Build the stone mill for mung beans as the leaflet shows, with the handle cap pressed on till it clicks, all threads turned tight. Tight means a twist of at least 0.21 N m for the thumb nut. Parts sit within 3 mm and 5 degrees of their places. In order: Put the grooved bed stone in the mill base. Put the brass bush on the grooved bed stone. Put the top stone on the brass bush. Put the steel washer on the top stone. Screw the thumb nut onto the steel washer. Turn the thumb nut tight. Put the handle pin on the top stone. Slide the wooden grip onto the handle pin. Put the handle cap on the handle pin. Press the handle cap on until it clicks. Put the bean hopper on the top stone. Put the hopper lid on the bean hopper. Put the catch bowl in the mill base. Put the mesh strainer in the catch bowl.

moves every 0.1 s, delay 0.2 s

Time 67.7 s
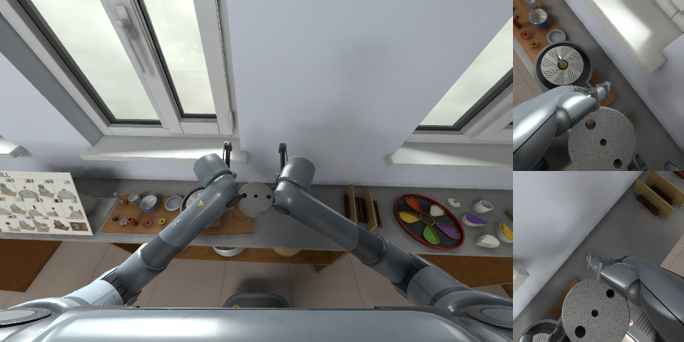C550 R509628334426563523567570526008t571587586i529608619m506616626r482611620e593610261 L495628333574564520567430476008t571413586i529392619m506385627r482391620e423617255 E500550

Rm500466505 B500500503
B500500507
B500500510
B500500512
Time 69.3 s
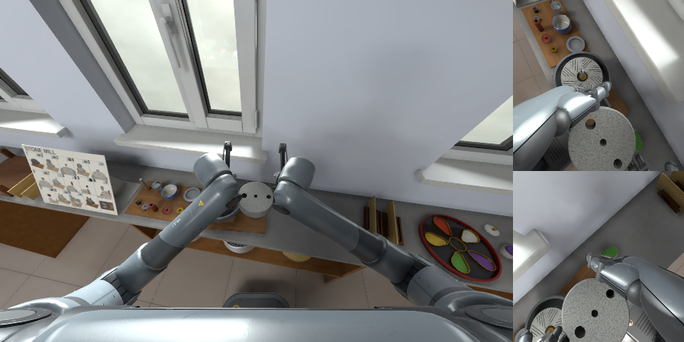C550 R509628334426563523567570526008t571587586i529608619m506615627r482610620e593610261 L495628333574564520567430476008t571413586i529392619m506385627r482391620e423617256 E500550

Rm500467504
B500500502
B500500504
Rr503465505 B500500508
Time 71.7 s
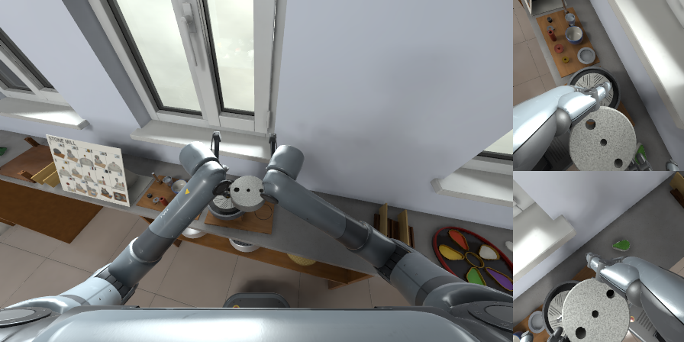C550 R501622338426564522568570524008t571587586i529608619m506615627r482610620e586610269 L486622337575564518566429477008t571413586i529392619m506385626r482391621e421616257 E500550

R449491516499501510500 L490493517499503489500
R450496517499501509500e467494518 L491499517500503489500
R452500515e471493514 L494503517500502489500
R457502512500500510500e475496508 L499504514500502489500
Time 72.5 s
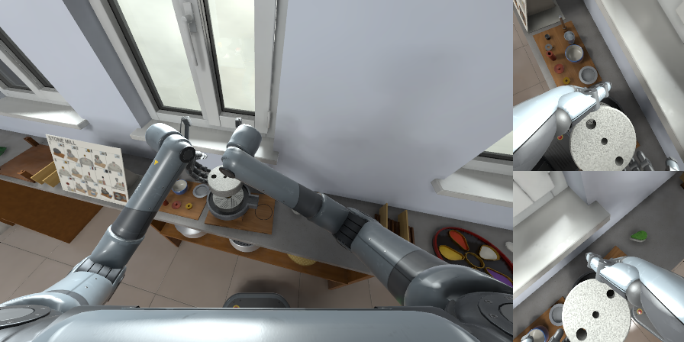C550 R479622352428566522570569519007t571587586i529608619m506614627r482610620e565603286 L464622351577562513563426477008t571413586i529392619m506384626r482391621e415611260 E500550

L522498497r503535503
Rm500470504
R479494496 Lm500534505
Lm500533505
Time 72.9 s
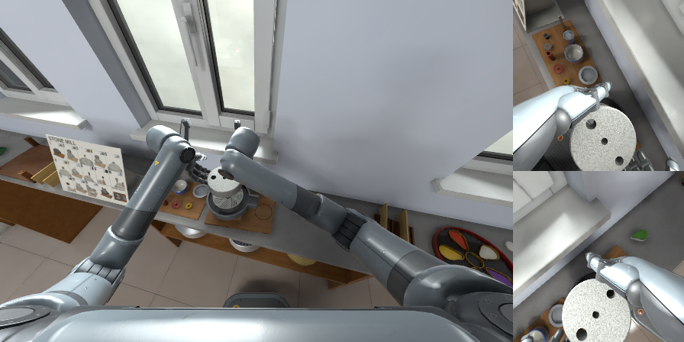C550 R478624352429566522570569519007t571587586i529608619m506614627r482610620e563604286 L464624352577562513563426477008t571413586i529392619m506385626r482392621e415611260 E500550

R479495496 L522499497
R480497495 L522501497
R479499495501499509500m500471504 L523504498
R479501496 L522505497501501489500
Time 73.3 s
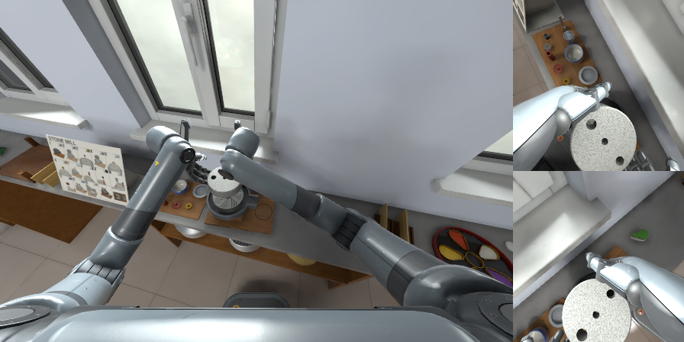C550 R478625352429566522570569519007t571587586i529608619m506614627r482610620e563604286 L464624352577562513563426477008t571413586i529392619m506385626r482392621e415611260 E500550

R479503496 L521506497r503533504
R479503495 L522506497
R479502495 L522505497
R480500495 L522503497
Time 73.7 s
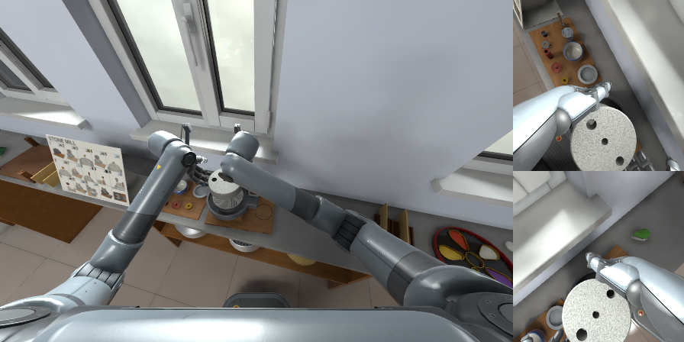C550 R478628352429567522571568519007t571587586i529608619m506614627r482610620e564604285 L464628352578561514562425477008t571413586i529392619m506385627r482392621e415612258 E500550

R480498495m500472504 L523501497
R479496496501500509500 L523500498m500532505
hold
L522497497r503532504
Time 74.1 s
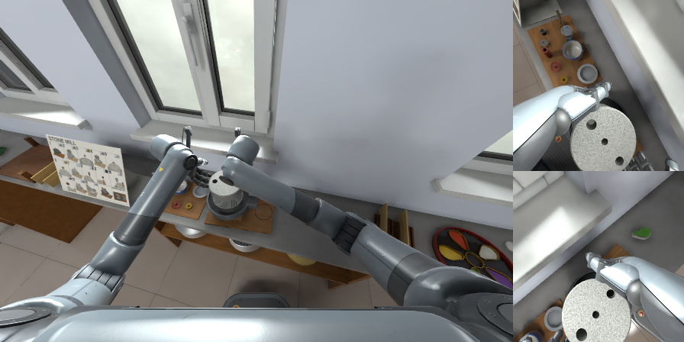C550 R478631352429567522571568519008t571587586i529608619m506614627r482610620e564605284 L464631352578561514563426477008t571413586i529392619m506385627r482392621e415613257 E500550

hold
hold
R480496495m500473504 L523500497m500532505
R480501495 L522505497
R479507496 L522510497
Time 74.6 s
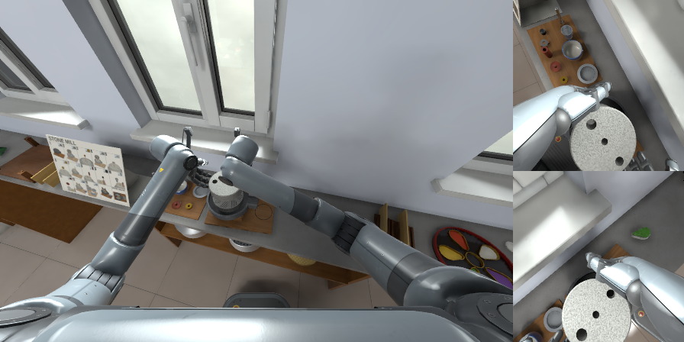C550 R478631352430567522571568518007t571587586i529608619m506614627r482610620e563605285 L464631352578561514563425477008t571413586i529392619m506385627r482392621e415613257 E500550

R479511496e497505495 L522514497
R480512495 L522516497500501490500
R480512495 L523515497
R480510495m500474505 L523513497
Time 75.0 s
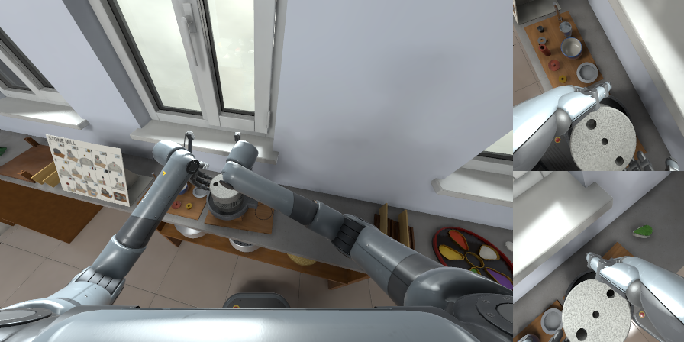C550 R478636352430567522571568518008t571587586i529608619m506614627r482610620e564606284 L463636352578561513562425477008t571413586i529392619m506385627r482392621e416614255 E500550

R479506496501499509500 L522510497500501490500m500531504
R479502496 L522506497
R479499496m500474504 L523503497r503531503
hold
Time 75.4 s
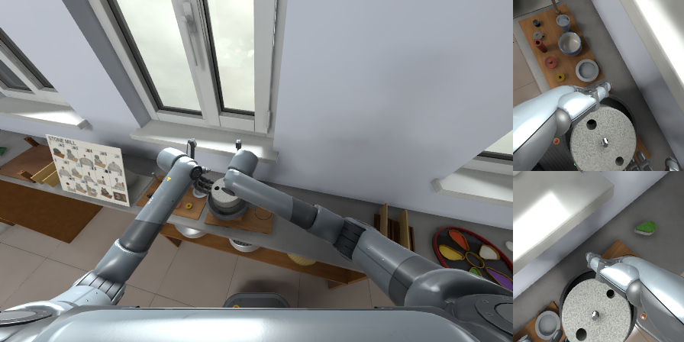C550 R478644352430568522571568519008t571587586i529608619m506614627r482610620e564607282 L463643352578561513562425477008t571413586i529392619m506385627r482392621e416615253 E500550

Lm500530504
R479495496m500475504 L523498498r503530503
Lm500529504r503529503
R480495495i500501500m500478504r503465504 L522498498i500498500m500527504r502527503
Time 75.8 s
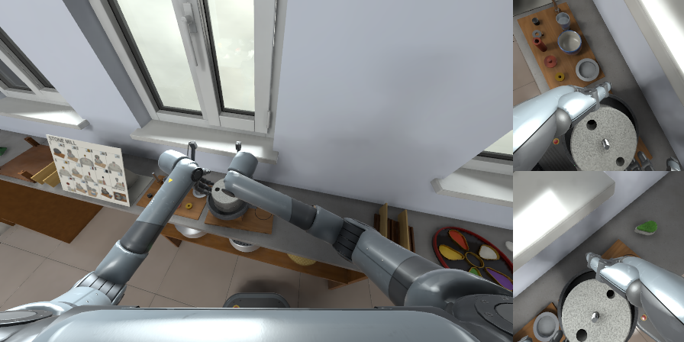C550 R478645352430568522571567519007t571587586i529608619m506614627r482609620e564608282 L463645352578561513562425477007t571413586i529392619m506386627r482393621e416615253 E500550

R487495496 L516497498m500526504e502501498
R494495496m500479504r503466504 L509497497r502526504
R499494497 L502497497m500524504r502524503
R503493497m500485502r503471503 L498496497m500521504r502521503
R504493496m500490501r502476502 L498496496m500517503r501516502
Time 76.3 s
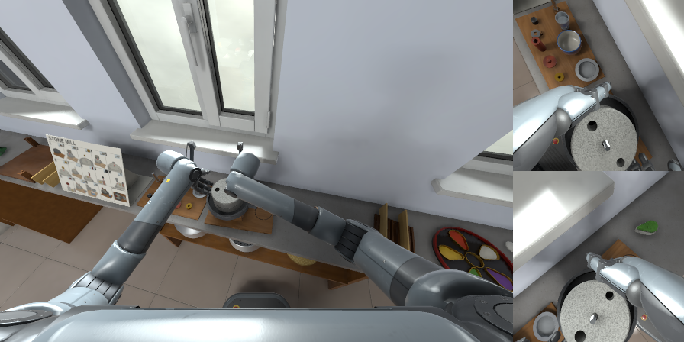C550 R480645352429567522570569519006t571587586i530609619m506610628r482605622e566608280 L462645351580559513560424476007t571413586i530390619m506389628r482396622e415614252 E500550

R502495497m500496500r502483501 L499496497m500511502r501510501
R500497498m500502500r501489501 L501497498m500506501r500504501
Rm500507499r501494500 Lm500502500r500499500
Rm500512498r500498500 Lm500499499r499495499
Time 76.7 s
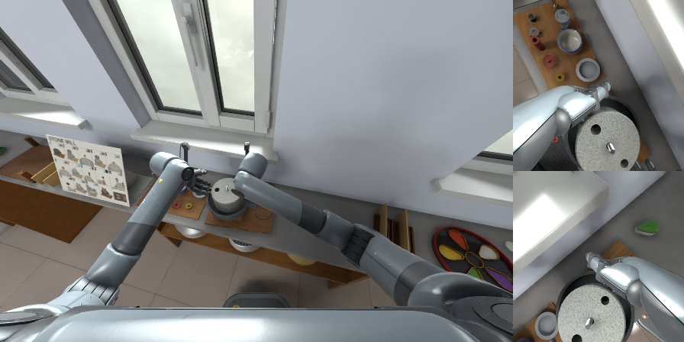C550 R483644352426563522567572520000t571587586i530609619m506599630r483592624e569609279 L459645351582556513557421476002t571413586i530390619m506399630r483408624e414614251 E500550

Rm500513497r500502500 Lm500497499r499493499
Rm500510497r500505499 Lm500495499r499491498
Rm500506498r499507499 Lm500494499r499491498
R501497500r499508498 L498498499m500494498r499491497
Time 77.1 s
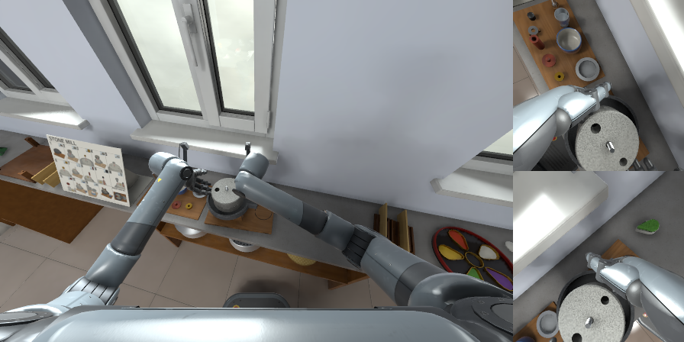C550 R483644352425562522566573520006t571587586i530609619m506610628r483594624e570610279 L459644352583554513556421476004t571413586i530390619m506395629r483403624e414614251 E500550

R506493500r499509498e507498501 L493493499m500494498
R510485500r499508498e510497502 L491484499m500494498r500496499
R513475499r499506498e511496502 L492472498
R518471495 L501468494501500500500
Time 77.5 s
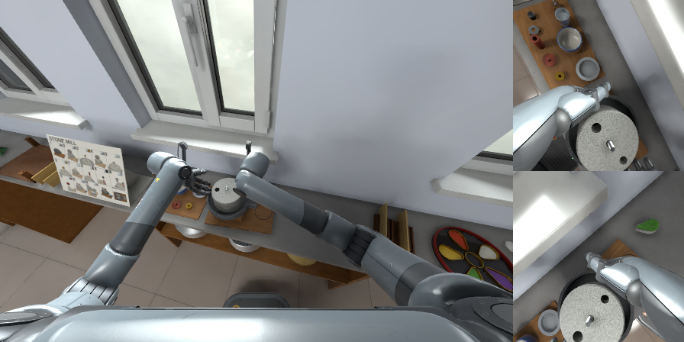C550 R483642352424561522565573520009t571587586i530609619m506616626r482603622e571609279 L459643351583554513555420476007t571413586i530390619m506388627r482392621e414614251 E500550

R526476487501499501500 L518476486502499501500
R532484481502498502500r500501500 L532485480502498502500
R536490477502498502500 L540490477502498502500
R536493476501498501500e534501473 L541493477502499502500
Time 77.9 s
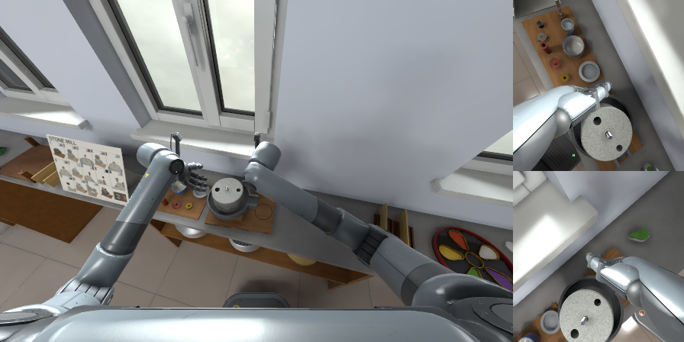C550 R492631349424561522565573520009t571587586i530609619m506616626r482609620e578609277 L460632348583554514556421476009t571413586i530390619m506384626r482390621e413613250 E500550

R534495477501498501500e533498473 L538495479502499502500
R532495479501498501500 L536495480502499501500
R528496482501498501500 L531495483502499501500
R522497485501498501500 L525496486502499501500
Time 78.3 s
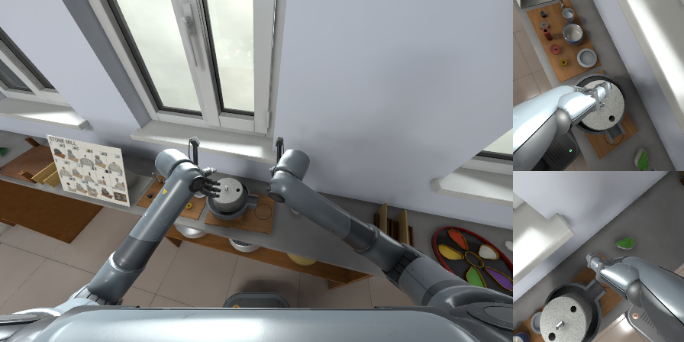C550 R507628339422558522562574524009t571587586i530609619m506616626r482610620e592609265 L477628339580557518559424475009t571413586i530390619m506384626r482390621e417617248 E500550

R516498489 L518498490
R509498494 L510499494
L504499498
hold
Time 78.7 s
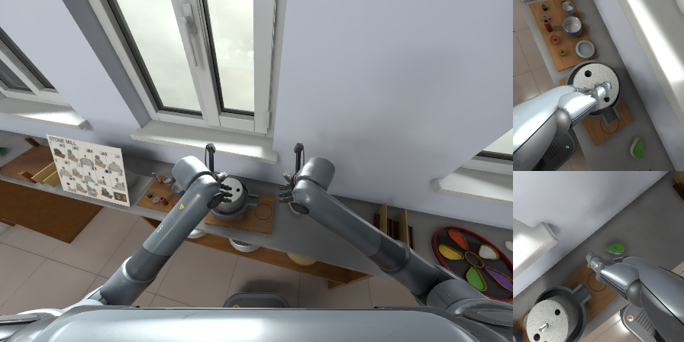C550 R517626333421557521561575527009t571587586i530609619m506616626r482610620e600608255 L488627332579557521561425473009t571413586i530390619m506384626r482390621e420619247 E500550

hold
hold
B500500501
B500500506
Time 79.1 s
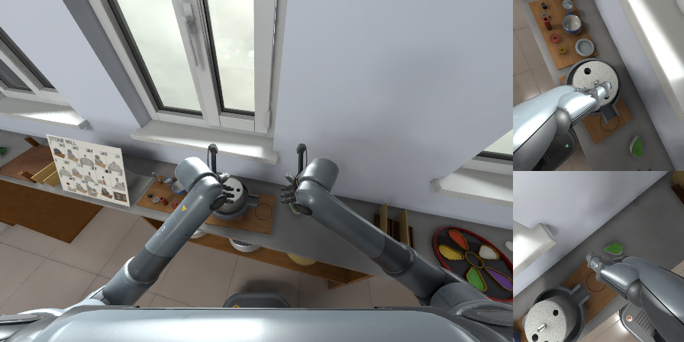C550 R518626332421557521561575527009t571587586i530609619m506616626r482610620e602608254 L489626332580557521561425473009t571413586i530390619m506384626r482390621e421619247 E500550

R500500500 B500500513
B500500522
R499500500 L498500500 B500500530
R499500500500499500500 B500500537
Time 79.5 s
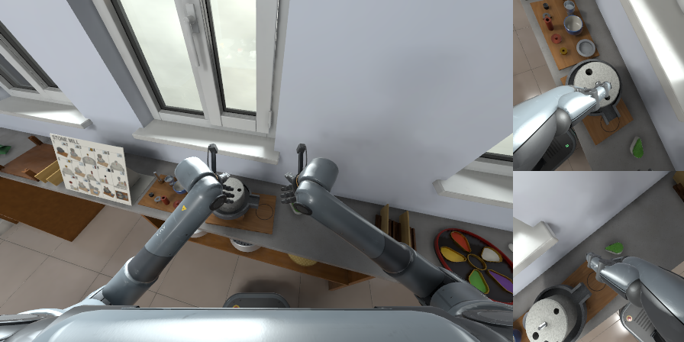C550 R518626332421557521561575526009t571587586i530609619m506616626r482610620e601608254 L489626332580557521561425473009t571413586i530390619m506384626r482390621e421619247 E500550

B500500543
L500500500500499500500 B500500549
L500500500 B500500555
R499500500 B500500560
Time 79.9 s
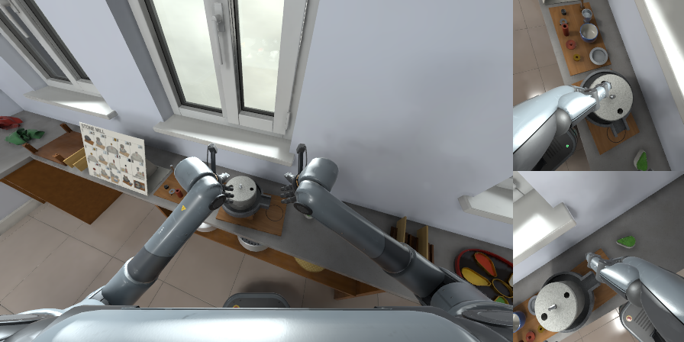C550 R518626332420557520560575527009t571587586i530609619m506616626r482610620e601608254 L489626332580557521561425473009t571413586i530390619m506384626r482390621e421619247 E500550

L499500500 B500500565
B500500570
B500500574
B500500578
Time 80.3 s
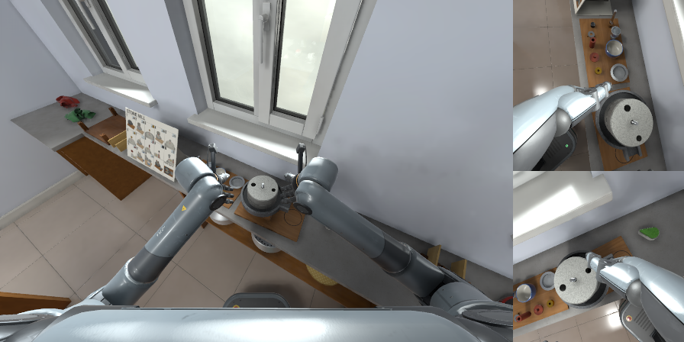C550 R518626332420557520560575527009t571587586i530609619m506616626r482610620e601608254 L489626332579557521561425474009t571413586i530390619m506384626r482390621e421619247 E500550

B500500581
R499499500 L499499499 B500500582
B500500582
B500500583
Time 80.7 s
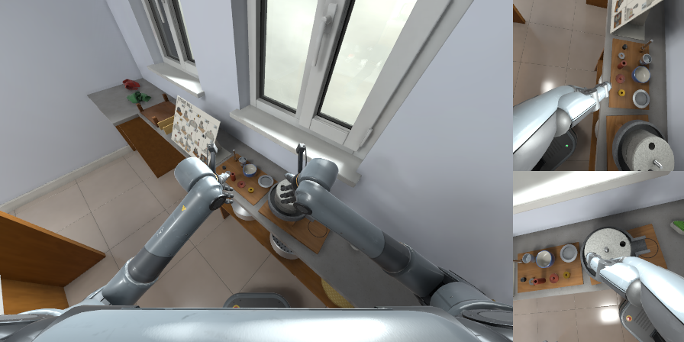C550 R518626332420557520560575527009t571587586i530609619m506616626r482610620e601608254 L489626332579557521561425474009t571413586i530390619m506384626r482390621e421619247 E500550

R500500499 B500500583
B500500582
L500500500 B500500579
B500500576
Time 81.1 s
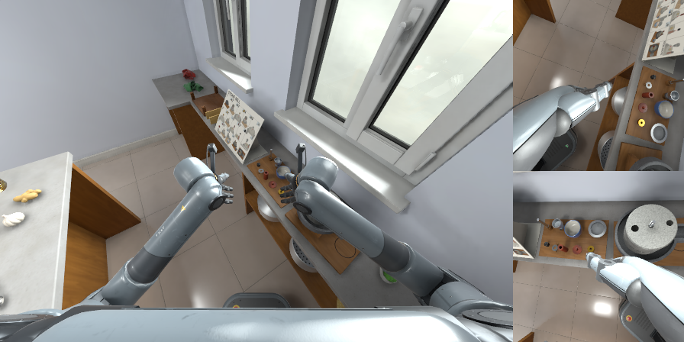C550 R518626332420557520561575527009t571587586i530609619m506616626r482610620e601608254 L489626332579557521561425474009t571413586i530390619m506384626r482390621e421619246 E500550

B500500573
B500500570
B500500565
B500500559
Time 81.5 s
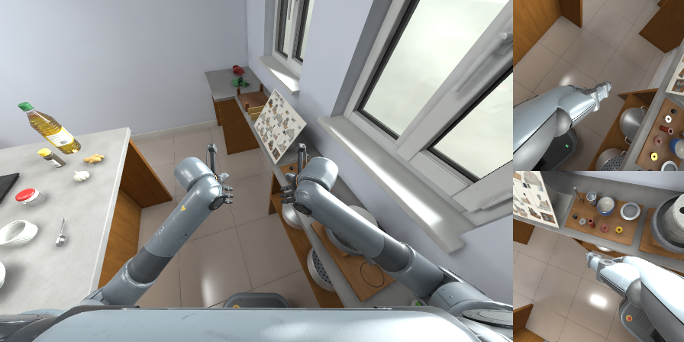C550 R518626332420557520561575527009t571587586i530609619m506616626r482610620e601608254 L489626332579557521561425474009t571413586i530390619m506384626r482390621e421619246 E500550

R501500500 L501500500 B500500554
B500500548
B500500540
B500500533
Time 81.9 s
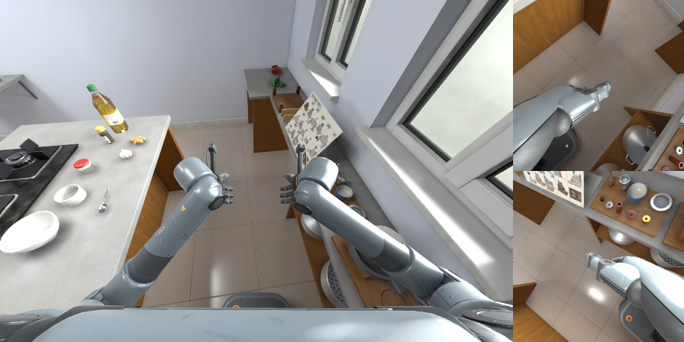C550 R518626332420557520561575527009t571587586i530609619m506616626r482610620e601608254 L489626332579557521561425474009t571413586i530390619m506384626r482390621e421619247 E500550

B500500526
R501500499 L501500500 B500500519
B500500511
R502499500 B501500504
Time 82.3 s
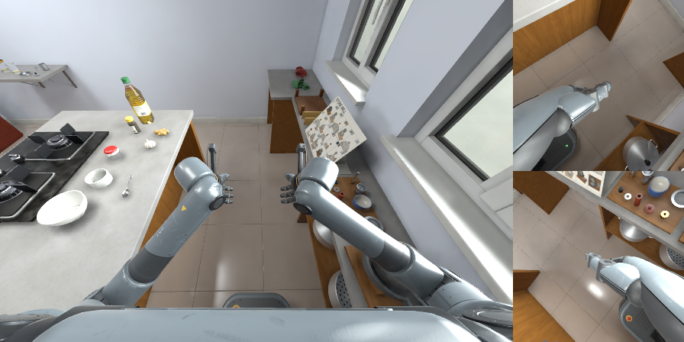C550 R518626332420557520561575527009t571587586i530609619m506616626r482610620e601608254 L489626332579557521561425474009t571413586i530390619m506384626r482390621e421619247 E500550

L501500500 B507500500
L501500500e496498501 B519500499
Le496498501 B531500499
R499503505 B542500500
